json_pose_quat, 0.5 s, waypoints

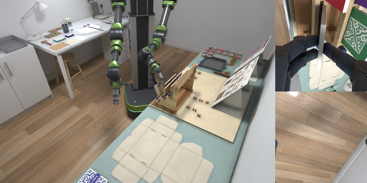R 692 -327 41, 19 -3 -98, 96 -22 19, 126, tips 0 -75 146, 12 74 147, -12 74 147. L 735 -34 150, 45 12 -88, 64 64 42, 2, tips 0 9 145, 12 -10 146, -12 -10 146. Base. Camera 1759 -322 914, -78 11 -61, 16 99 -3
{"right": {"position": [0.692, -0.327, 0.041], "rotation": [0.071, 0.779, 0.620, 0.063], "gripper": 0.126, "thumb": [0.000, -0.075, 0.146], "index": [0.012, 0.074, 0.147], "middle": [-0.012, 0.074, 0.147]}, "left": {"position": [0.735, -0.034, 0.150], "rotation": [0.186, 0.394, 0.887, 0.152], "gripper": 0.002, "thumb": [0.000, 0.009, 0.145], "index": [0.012, -0.010, 0.146], "middle": [-0.012, -0.010, 0.146]}, "base": [0.000, 0.000, 0.000]}

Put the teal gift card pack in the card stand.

{"right": {"rotation": [0.071, 0.779, 0.620, 0.062]}, "left": {"position": [0.735, -0.033, 0.143], "rotation": [0.193, 0.388, 0.887, 0.159], "gripper": 0.000, "thumb": [0.000, 0.002, 0.142], "index": [0.012, -0.003, 0.143], "middle": [-0.012, -0.004, 0.144]}}
